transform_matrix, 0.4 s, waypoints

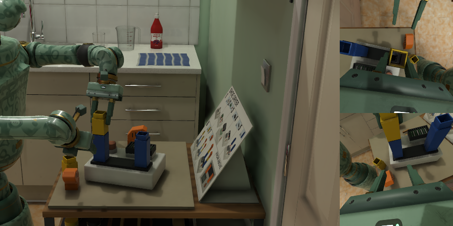R 498 -307 175, 9 76 -64, 99 -12 0, 57. L 523 -181 222, -7 -48 -87, -99 14 0, 41. Base. Camera 881 -1621 794, -8 93 -35, 99 10 2
right matrix: 0.077 0.993 0.088 0.498 0.635 -0.117 0.763 -0.307 0.769 -0.003 -0.640 0.175; gripper: 0.057
left matrix: -0.124 -0.990 -0.069 0.523 -0.866 0.142 -0.480 -0.181 0.485 0.000 -0.875 0.222; gripper: 0.041
base: 0.000 0.000 0.000

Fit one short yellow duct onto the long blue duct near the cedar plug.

right matrix: 0.077 0.993 0.088 0.497 0.635 -0.117 0.763 -0.306 0.768 -0.003 -0.640 0.175
left matrix: -0.124 -0.990 -0.069 0.523 -0.866 0.141 -0.480 -0.181 0.485 0.000 -0.874 0.219; gripper: 0.057
